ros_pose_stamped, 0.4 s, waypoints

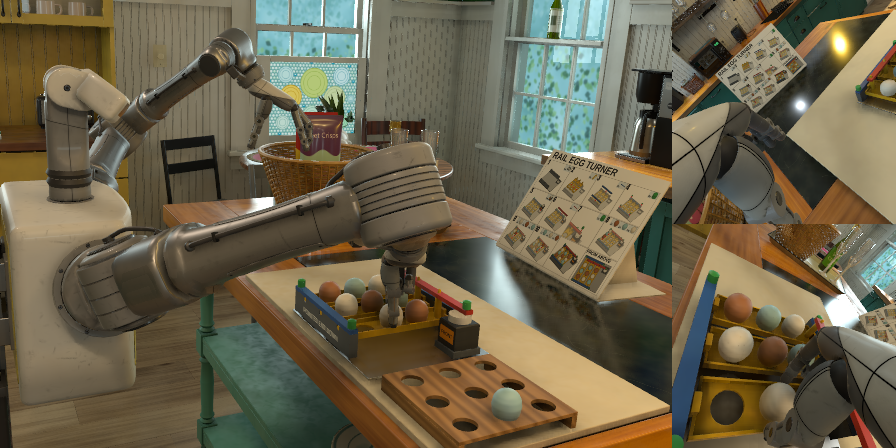R 572 -115 72, 0 0 -100, 50 87 0, 32, tips 13 16 134, 17 81 136, 7 48 70, -11 45 62. L 543 360 296, 0 0 -100, -94 34 0, 104, tips 9 10 133, 25 -112 135, 6 -113 135, -11 -113 131. Base. Camera -71 -1136 561, 44 86 -27, 89 -44 4
right_pose: {position: {x: 0.5718, y: -0.1147, z: 0.0716}, orientation: {x: -0.257, y: -0.966, z: 0.001, w: 0.000}}
right_gripper: {position: 0.0321}
right_thumb: {thumb_x: 0.0130, thumb_y: 0.0165, thumb_z: 0.1342}
right_index: {index_x: 0.0169, index_y: 0.0814, index_z: 0.1358}
right_middle: {middle_x: 0.0073, middle_y: 0.0482, middle_z: 0.0698}
right_ring: {ring_x: -0.0107, ring_y: 0.0454, ring_z: 0.0617}
left_pose: {position: {x: 0.5429, y: 0.3602, z: 0.2956}, orientation: {x: 0.576, y: -0.818, z: 0.001, w: 0.001}}
left_gripper: {position: 0.1037}
left_thumb: {thumb_x: 0.0088, thumb_y: 0.0100, thumb_z: 0.1331}
left_index: {index_x: 0.0249, index_y: -0.1124, index_z: 0.1349}
left_middle: {middle_x: 0.0065, middle_y: -0.1126, middle_z: 0.1353}
left_ring: {ring_x: -0.0113, ring_y: -0.1132, ring_z: 0.1313}
base: {forward: 0.0000, left: 0.0000, turn_left: 0.000}

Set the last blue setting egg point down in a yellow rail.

right_pose: {position: {x: 0.5719, y: -0.1147, z: 0.0717}, orientation: {x: -0.257, y: -0.966, z: 0.000, w: 0.000}}
right_gripper: {position: 0.0323}
right_thumb: {thumb_x: 0.0133, thumb_y: 0.0167, thumb_z: 0.1342}
right_index: {index_x: 0.0159, index_y: 0.0844, index_z: 0.1358}
right_middle: {middle_x: 0.0063, middle_y: 0.0478, middle_z: 0.0785}
right_ring: {ring_x: -0.0106, ring_y: 0.0432, ring_z: 0.0712}
left_pose: {position: {x: 0.5428, y: 0.3600, z: 0.2957}, orientation: {x: 0.576, y: -0.818, z: 0.001, w: 0.001}}
